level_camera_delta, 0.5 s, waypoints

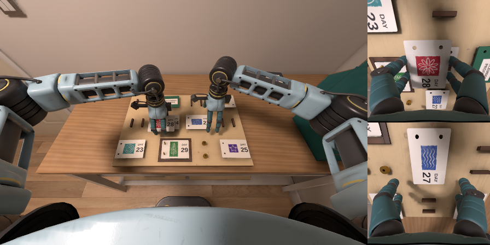R 117 461 340, 0 100 0, -1 0 100, 112, tips 19 -65 131, 19 65 131, -19 65 131, -19 -66 131. L -94 466 310, -1 100 1, 1 -1 100, 72, tips 19 43 131, 19 -46 131, -19 -45 131, -19 44 131. Base. Head 0 56. Camera 535, 0 83 56, 100 0 0

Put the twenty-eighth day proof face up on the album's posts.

R500500500500500500500i500500500m500500500r500500500 L574507405499499499485t500491500i500515500m500514500r500488500 B500500500
